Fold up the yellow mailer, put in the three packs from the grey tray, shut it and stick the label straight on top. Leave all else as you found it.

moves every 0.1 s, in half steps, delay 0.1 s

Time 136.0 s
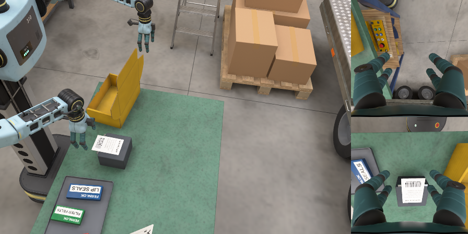C551 R427752419504600504516496599079t519453631i519548631m481547631r481453631e371681366 L479749567504600494523505597075t519545632i519454631m481454631r481545631e407693603

R507518384496492502500t500507500i500491500m500492500r500507500 Lt500489500i500511500m500511500r500488500
R507518384496492502500t500501500i500498500m500498500r500502500 Lt500489500i500511500m500511500r500488500
R507518384496492502500 Lt500488500i500512500m500512500r500488500
R509518383496492502500i500502500 Lt500487500i500512500m500512500r500488500
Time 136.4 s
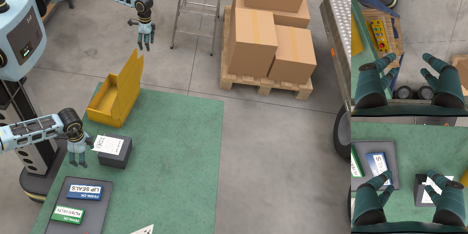C551 R429755400502600503511497599070t519457631i519543631m481543631r481457631e362680364 L479749567504600494523505597049t519532632i519467632m481467632r481531631e407693603

R509518385496492502500 Lt500497499i500506499m500506499r500498499
R507522392496492502500 Lt500490497i500515496m500515496r500485496
R506532414496494502500 Lt500496500i500506500m500506500r500495500
R503542438e514502501 Lt500490497i500514496m500514496r500486496
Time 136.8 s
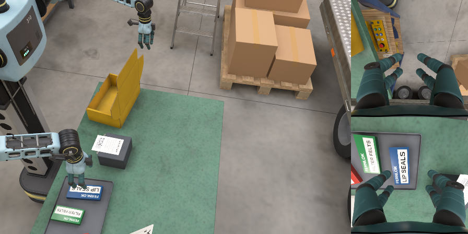C551 R430759380500600501506499600073t519456631i519544631m481544631r481456631e359680363 L479749567504600494523505597024t519520630i519480630m481480630r481520630e407693603

R500536466 Lt500501501i500499501m500499501r500502501
Lt500502501
hold
Li500497501m500497501
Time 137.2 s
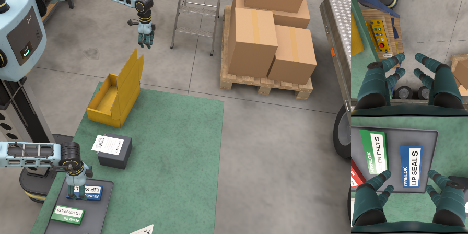C551 R431764374500600501505499600073t519456631i519544631m481544631r481456631e360681364 L479749567504600494523505597021t519519631i519482630m481482630r481518630e407693603

Lr500501501
hold
R498498502500498500500
R498502502
R490522504
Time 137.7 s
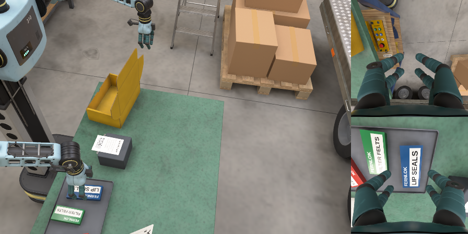C551 R431764374500600500505500600073t519456631i519544631m481544631r481456631e360681364 L479749567504600494523505597023t519520631i519481631m481481631r481520631e407693603

R484546507
R482564507
R486568507
R492560504
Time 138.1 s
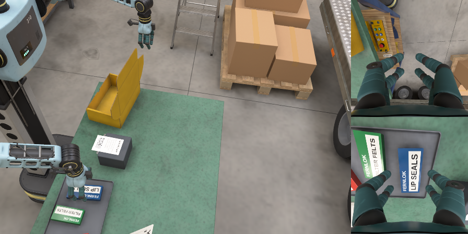C551 R429770375500600500505500600073t519456631i519544631m481544631r481456631e361682364 L479749567504600494523505597023t519520631i519481631m481481631r481520631e407693603

R496548502
R498528502
hold
R498502500
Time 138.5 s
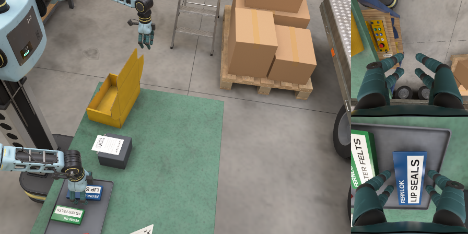C551 R428779375500600500505500600073t519456631i519544631m481544631r481456631e364685365 L479749567504600494523505597023t519520631i519481631m481481631r481520631e407693603

hold
hold
Rt500512500i500489500m500489500r500511500
hold
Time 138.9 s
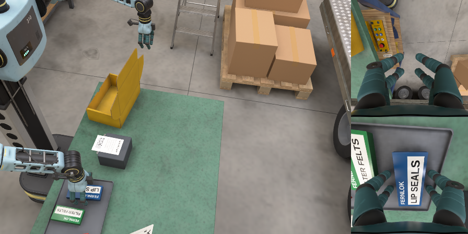C551 R428780375500600500505500600072t519456631i519544631m481544631r481456631e364685365 L479749567504600494523505597023t519520631i519481631m481481631r481520631e407693603

Rt500512500i500489500m500489500r500511500
Rt500502499i500497499m500497499r500503499
Rt500507499i500489498m500489498r500510498
Rt500513498i500479496m500480496r500519496
Rt500515497i500476495m500477495r500522495
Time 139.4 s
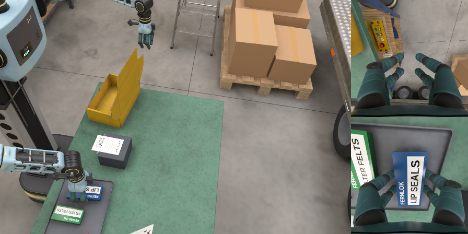C551 R428780375500600500505500600054t519466631i519536631m481535631r481465631e364685365 L479749567504600494523505597023t519520631i519481631m481481631r481520631e407693603

hold
R498488502
R498468502
R498442504
R498420508
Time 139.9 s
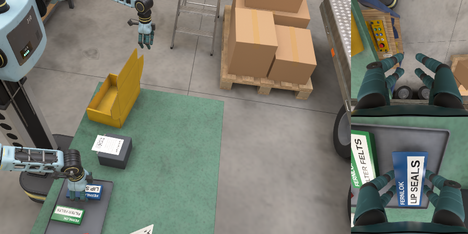C551 R428777376500600500505500600052t519467631i519535631m481535631r481466631e363684364 L479749567504600494523505597023t519520631i519481631m481481631r481520631e407693603

R497408526500502500500
R498404552500504500500
R498418582500506500500
R497442608500506502500
